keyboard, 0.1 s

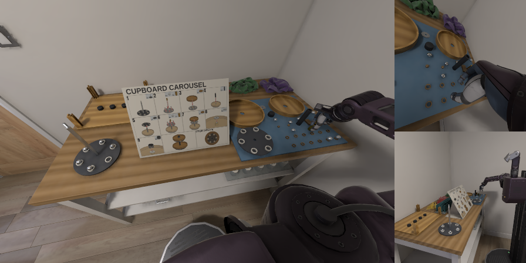R 491 406 386, -4 100 0, 52 2 86, 15, tips 12 20 105, 13 59 106, 6 37 63, -8 34 55, -17 32 50. Base. Head -26 49. Camera 526, 0 75 66, 100 0 0

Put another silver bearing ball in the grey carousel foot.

> d23 f6 w1 e4 x1
